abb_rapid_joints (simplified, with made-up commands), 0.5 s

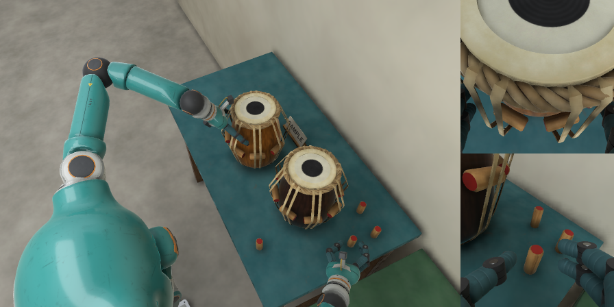R joints 100 65 -124 93 -62 -29 -122, 652 -212 849, 78 50 -38, 62 -73 29, 43, tips 0 -30 146, 12 30 146, -12 29 147. L joints 96 90 -78 121 -112 61 -28, 541 296 969, 55 -1 -84, -2 -100 0, 126, tips 0 75 146, 12 -74 147, -12 -74 147. Torso joints 442. Base. Camera 204 -412 1919, 23 53 -81, 87 -49 -7
T_ROB_R: MoveAbsJ [100.3,65.2,-123.5,93.1,-62.1,-29.5,-122.4], v10, fine, tool0;
T_ROB_R: g_MoveTo 42.8;
T_ROB_R: Set_thumb [0.0,-30.3,145.7];
T_ROB_R: Set_index [11.5,29.6,146.3];
T_ROB_R: Set_middle [-11.5,29.5,146.5];
T_ROB_L: MoveAbsJ [96.3,89.6,-78.1,121.2,-111.6,61.2,-28.0], v10, fine, tool0;
T_ROB_L: g_MoveTo 126.1;
T_ROB_L: Set_thumb [0.0,75.1,145.9];
T_ROB_L: Set_index [11.5,-74.4,146.5];
T_ROB_L: Set_middle [-11.5,-74.2,146.9];
Set_torso [441.8];
Set_base [0.0,0.0,0.0];

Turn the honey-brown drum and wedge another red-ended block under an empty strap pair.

T_ROB_R: MoveAbsJ [96.5,57.9,-120.6,82.7,-64.8,-27.9,-117.6], v100, fine, tool0;
T_ROB_R: g_MoveTo 43.0;
T_ROB_R: Set_thumb [0.0,-29.8,145.7];
T_ROB_R: Set_index [11.5,29.8,146.3];
T_ROB_L: Set_thumb [0.0,74.2,145.8];
T_ROB_L: Set_index [11.5,-74.7,146.4];
T_ROB_L: Set_middle [-11.5,-74.9,146.1];
Set_base [0.1,0.0,0.0];
